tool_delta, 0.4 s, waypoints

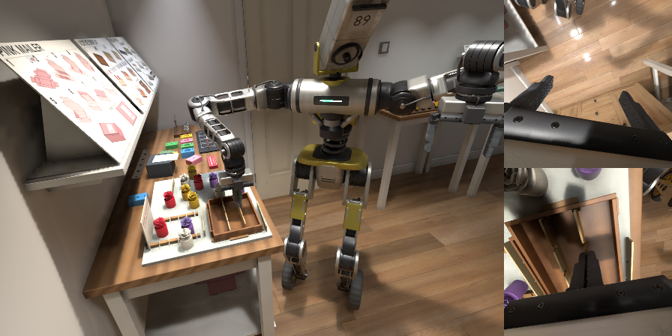R -87 543 778, -2 100 -1, 97 2 24, 2. L 480 294 597, 0 100 0, 92 0 -38, 110. Base. Camera 597, -3 46 89, 100 7 0

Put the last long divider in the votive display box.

R500499510497501500498 L500500500
